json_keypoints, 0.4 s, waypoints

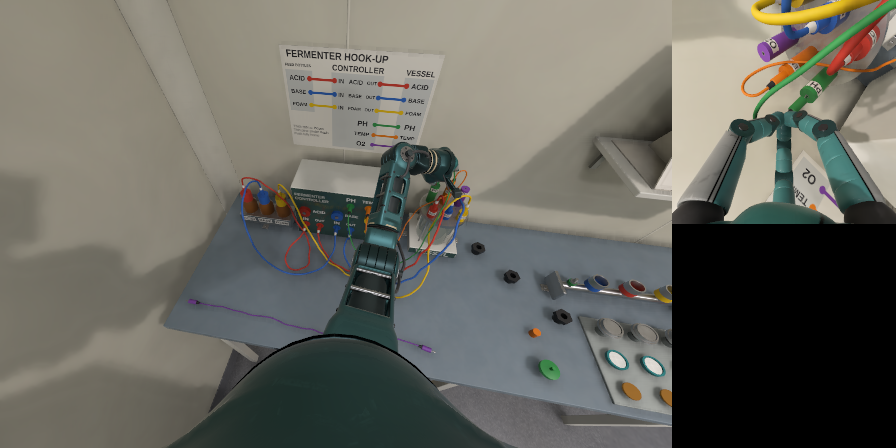R 696 -324 307, 55 -48 -68, 28 88 -39, 0, tips 0 -6 153, 6 3 153, -7 4 153. Base. Camera 104 0 815, 61 -1 -79, -1 -100 0
{"arm": {"points": [630.0, -266.6, 388.8, 693.4, -332.6, 310.6, 699.0, -315.0, 302.8], "thumb": [0.0, -6.2, 153.1], "index": [5.7, 3.3, 153.3], "middle": [-6.6, 3.8, 153.1]}, "base": [0.0, 0.0, 0.000]}

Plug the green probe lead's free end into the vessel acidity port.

{"arm": {"points": [631.9, -265.7, 383.3, 691.2, -343.9, 310.1, 704.6, -301.5, 291.5], "thumb": [0.0, 17.9, 137.1], "index": [-23.6, -13.8, 128.1], "middle": [21.6, -12.3, 129.0]}, "base": [-0.2, 0.0, 0.000]}
